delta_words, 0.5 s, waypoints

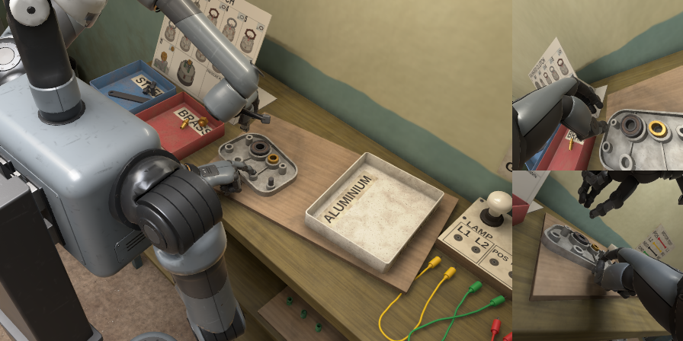R -42 956 859, 36 92 16, 85 -39 35, 0, tips 36 77 95, 30 113 119, 6 40 65, -13 37 59. L -4 848 994, 5 98 21, -22 22 -95, 25, tips 17 -26 123, 25 -68 125, 6 -68 125, -13 -40 67. Camera 969, 1 72 70, 100 -2 0

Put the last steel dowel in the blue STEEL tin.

R down 5 tipnear 1 tipleft 1 open 1t500500500i499486505m500500500r500500500 L right 68 down 7 near 100 tipnear 8 cw 42 tipleft 8 open 1t500500500i500500500m500500500r500500500
